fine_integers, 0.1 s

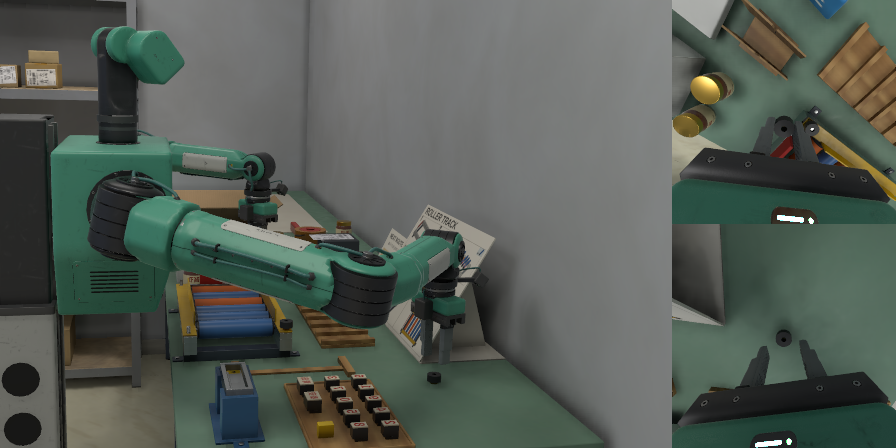R 648 -157 61, 0 0 -100, 32 -95 0, 44. L 380 460 139, 1 0 -100, 47 -88 0, 27. Base. Camera 106 -1600 600, 22 96 -19, 97 -22 3
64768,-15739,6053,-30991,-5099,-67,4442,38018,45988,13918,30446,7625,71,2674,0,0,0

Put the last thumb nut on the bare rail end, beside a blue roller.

64870,-15656,3366,-30975,-5099,-56,4442,38036,45987,13920,30447,7628,69,0,-8,-3,0
